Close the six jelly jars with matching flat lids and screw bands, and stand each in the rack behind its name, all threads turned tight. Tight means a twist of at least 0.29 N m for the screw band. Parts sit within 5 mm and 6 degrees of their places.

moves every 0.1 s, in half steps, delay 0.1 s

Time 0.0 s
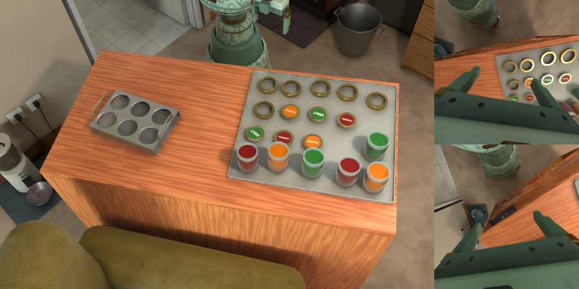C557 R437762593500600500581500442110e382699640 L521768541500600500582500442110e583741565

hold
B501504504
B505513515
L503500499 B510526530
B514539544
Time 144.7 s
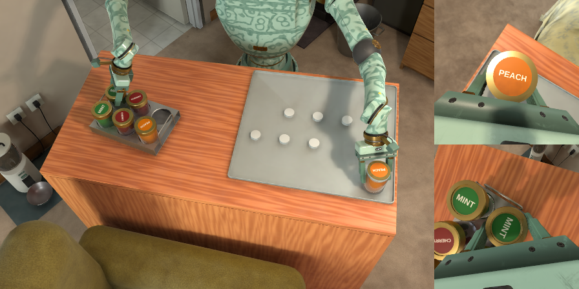C557 R378810505460591486466500594074e389751584 L596815414506582443401500488067e600782516

hold
L502496501
L502484501
L502470501
L499460502498500499500
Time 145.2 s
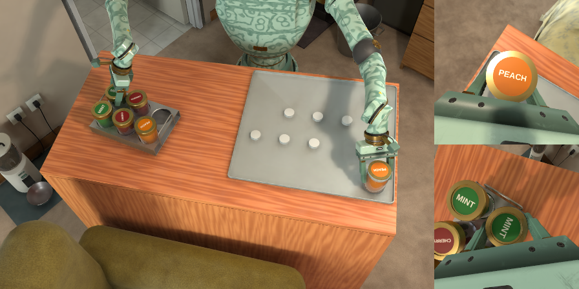C557 R378810505460591486466499594074e389751584 L596814414506582444401500488068e599782516

L498456504
L499470502
hold
hold
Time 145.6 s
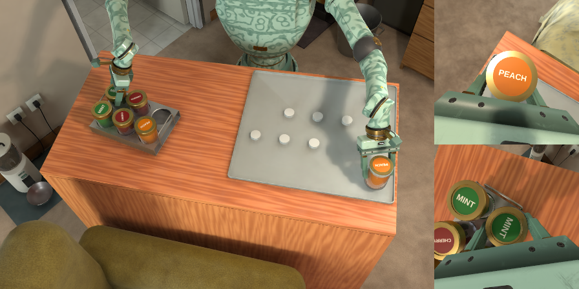C557 R378810505460591486466500594074e389751584 L596807414507582443401500488068e599779516

hold
R499500502498500499510 L490494513498502499500
R499500502498500499509 L475492522498506499500
L457494533499510502500
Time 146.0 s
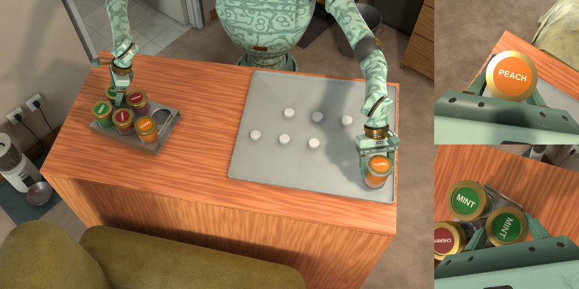C557 R378810505460591486466500594084e389751584 L595807415506582443401501489068e600780516

L440494546499512502500
L423494560500516500500
R501498503 L409494571500518500500
L401494576499520502500
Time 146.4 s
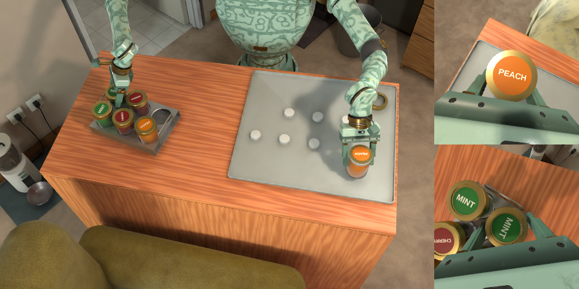C557 R378810505460591486466500594083e389751584 L580807426501582442400501500068e607786520

R501496503 L397496579501522503500
R501480503 L397496579502522501500
R501460503500498500500 L397496579500522500500
R505434502499488502500 L396494581499522502500
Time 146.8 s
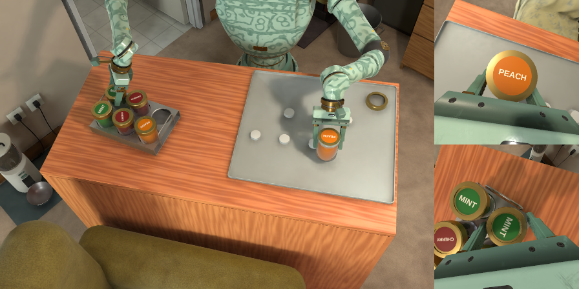C557 R378808505460591486466500594083e389751585 L558807443492582443401501516068e610791522

R516420503499472502500 L396494581501522503500
R536430503498442504500 L396496583502522501500
R550454505498414505503 L395496580500522500500
R557478505496400505500 L395494580499522502500
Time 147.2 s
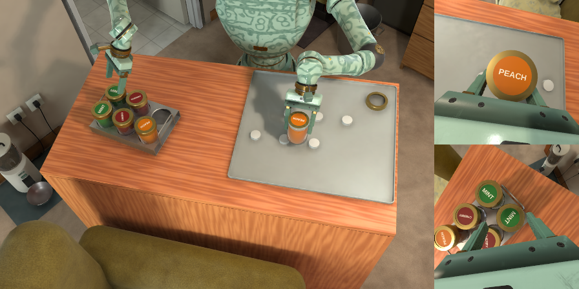C557 R384793505465590473438500578085e389746590 L536808460482582445405501531068e606792521

R563494506494398504500 L396494583501522503500
R567504508492396503500e480530550 L396496583502522501500
R568510508491396500500e484530541 L396496581500520500500
R569514511490398498500e488532527 L399494580499520502500
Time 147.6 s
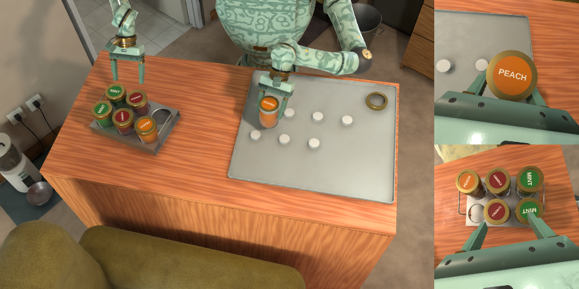C557 R397792506493587452401499512086e384751602 L514808477474582449411500546068e595793517

R574516515486398496503e491528520 L398494582499522502500
R581516519482398492500 L401496581500522500500
R589514522479400484500 L403498580500520500500
R599516524472408470500 L408502575501520503500
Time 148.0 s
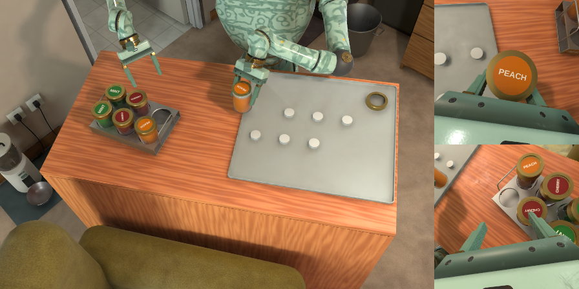C557 R414796509535581453420500440089e382757606 L492808495467582454420501559068e579791515

R611518527467416455504 L414506571501520503500e424512508
R618516530464438438500 L427514562499516502500
R614516529465460426500 L444522547499512502500
R592522523474474430500 L467526531
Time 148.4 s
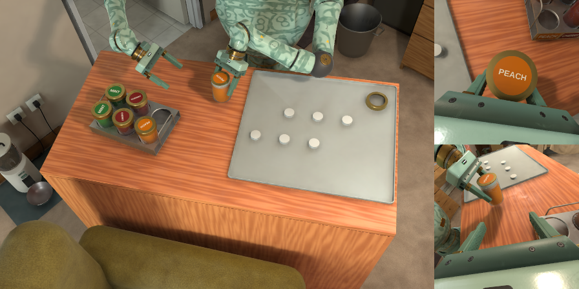C557 R439799515581549468464500407093e381765604 L474811509460582458428500569068e562793516

R565530516484484447500 L485528513500504500500
R537534510492492468500e506528476 L497522503
R517530505496498485500e504516486 L501512503
R507516503498500495500 L503504503
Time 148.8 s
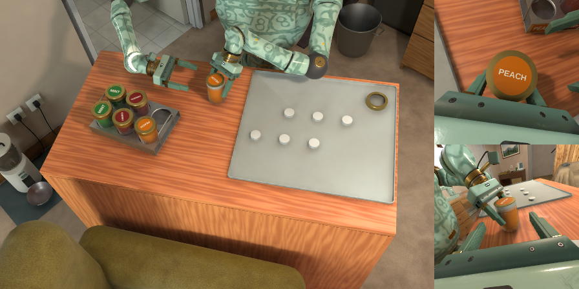C557 R451806518595515474474500404093e382775600 L471817511460582460430500571068e559797518

L502502501499500502518
hold
hold
R499500502
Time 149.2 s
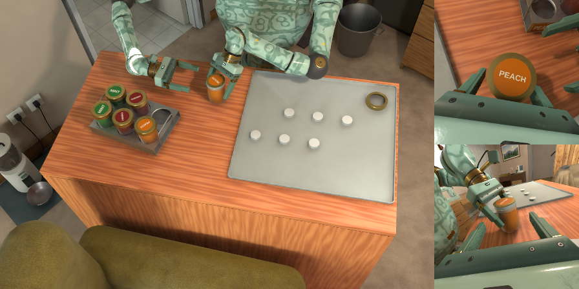C557 R451807518596514474474500404093e382776600 L471817512459582460430500571086e559798519

hold
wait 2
L499482502
L499458502
L500432500
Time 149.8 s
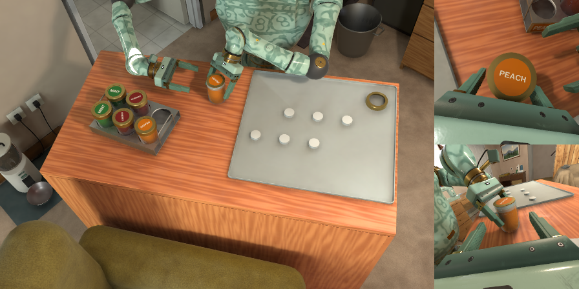C557 R451807518595514474474500404093e382776600 L471816512459582460430500571086e559797518

L504416500502496501500
L518410499507484503500
L538418497515468506500
L571452492527442514500
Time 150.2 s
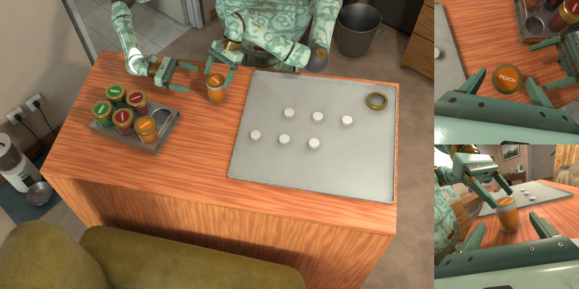C557 R451807518596514474474500404093e382776600 L472800511460582459426498567086e558784515

L599490489534418522500
L610512488536408522500
R504498500 L611518490536406522500e593464497
R512504499 L611520490533402523500e596468505
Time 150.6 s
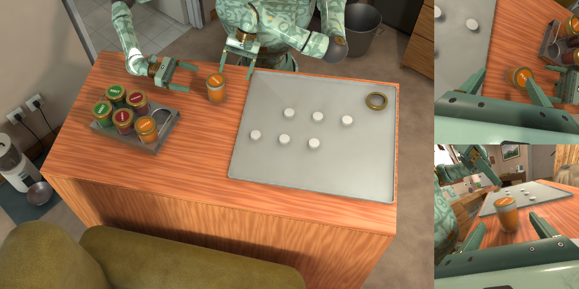C557 R451807518596514474474500404093e382776600 L491795509470586459405475517086e573770512

R524508495 L612520488532402523500e597468512
R532510492 L612520488529402524500e599470520
R532512492 L610520489527402523503e598476526
R529512493 L610520489525402522500e595480533
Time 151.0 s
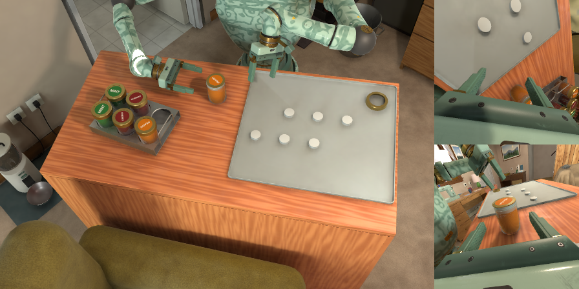C557 R456809517596514474474500404093e383777597 L515799507482591462426462444086e594764514

R525510493500500500500 L611520492524400519500e592484539
R514504498 L611520492522400519500
R504500500 L611520492520400520500
L611520492518398519500
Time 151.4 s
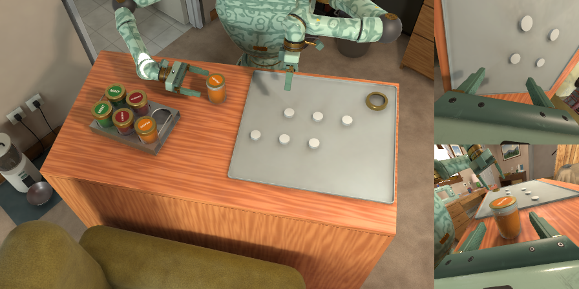C557 R461811515596514474474500403093e384778594 L539803505492595469492468405089e614761522

L609518491517398516500
L609518491515398515500
L608518493513398515500
L608518493511398514500
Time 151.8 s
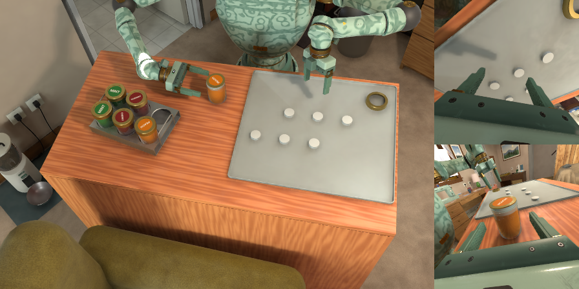C557 R461811515596514474474500403093e384778594 L562807503499598478565484425089e631761535

L606518492512398512503
L606516492512396512500
L604516491511398509500
L605516494512400507500
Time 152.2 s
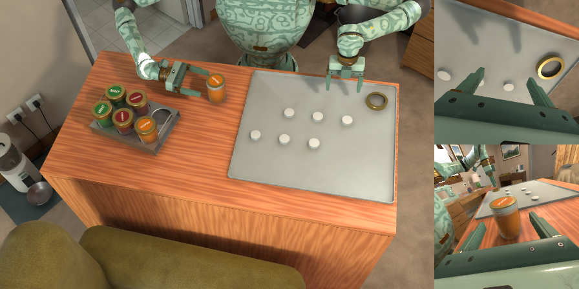C557 R461811516596514474474500403093e384778594 L585811501501599488600498492092e643764549

L599516494510404507500
L586514494507416503500
L568510495506434501500
L547506499504452502500
